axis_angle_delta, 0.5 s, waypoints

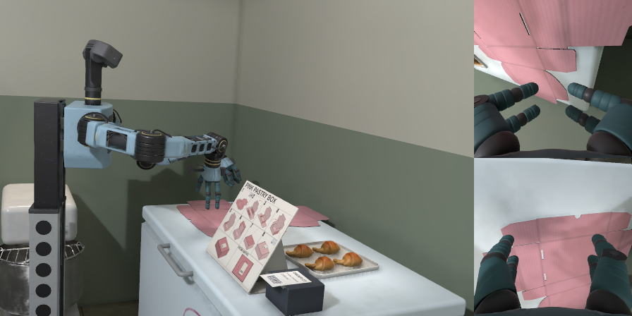R 491 -190 123, -5 23 -97, -18 96 24, 112, tips 19 -66 131, 19 66 131, -19 66 131, -19 -66 131. L 677 175 87, 50 -42 -76, 5 89 -46, 35, tips 19 26 111, 19 -26 111, -19 -26 111, -19 26 111. Base. Camera 217 -2079 612, 19 97 -17, 98 -18 6

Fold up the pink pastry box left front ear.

right position: 2.9 -4.2 -3.2; rotation: 0.82 0.00 0.57 3.0
left position: 0.0 0.0 -0.8; rotation: -0.34 0.45 0.83 0.2; gripper: 3.6; thumb: 0.0 0.0 0.0; index: 0.0 -0.1 0.0; middle: 0.0 -0.1 0.0; ring: 0.0 0.1 0.0
base: 0.0 0.0 0.0
